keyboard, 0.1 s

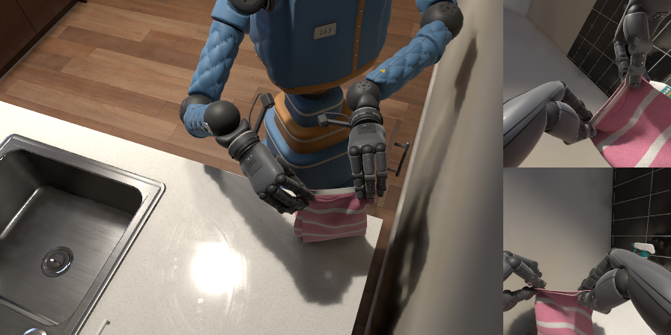R 44 691 400, 71 65 -26, 4 -40 -91, 0, tips 15 35 124, 24 48 124, 6 48 125, -13 48 120. L 154 695 408, 3 55 -83, 16 82 55, 0, tips 15 -36 125, 24 -50 125, 6 -51 125, -13 -48 121. Camera 1817, -7 82 56, 100 8 0

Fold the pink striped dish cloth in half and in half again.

R> d1 f12 s7 i1 e1 j1 L> f10 s6 i1 e2
